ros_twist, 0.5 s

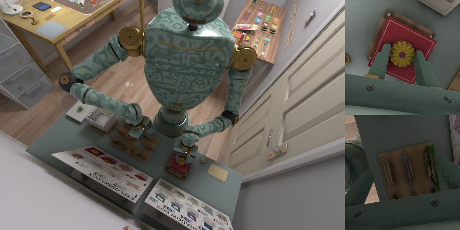R 337 -145 158, 12 31 -94, 93 -38 0, 100. L 420 51 102, 31 -4 -95, -15 -99 -1, 38. Base. Camera 665 -71 963, -51 5 -86, -7 99 10

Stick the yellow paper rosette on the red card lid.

right_twist: {linear: {x: 0.000, y: 0.000, z: 0.000}, angular: {x: 0.00, y: 0.00, z: 0.00}}
right_gripper: {position: 0.100}
left_twist: {linear: {x: 0.000, y: 0.000, z: -0.014}, angular: {x: 0.00, y: 0.00, z: 0.00}}
left_gripper: {position: 0.036}
cmd_vel: {linear: {x: 0.000, y: 0.000}, angular: {z: 0.000}}
